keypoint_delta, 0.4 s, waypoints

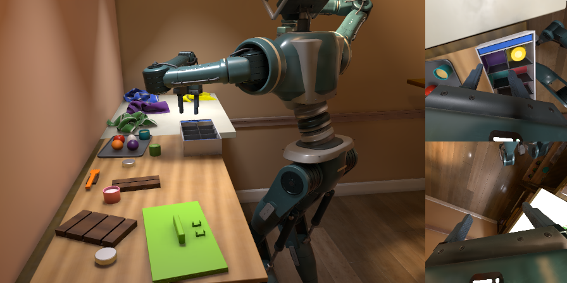R 336 172 1724, 0 100 0, -73 0 -69, 110. L -107 367 1489, 0 100 0, 93 0 -36, 56. Base. Camera 1332, -1 32 95, 100 2 0

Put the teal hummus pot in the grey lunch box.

R500500500 L336507478505499536496500463 B500500500
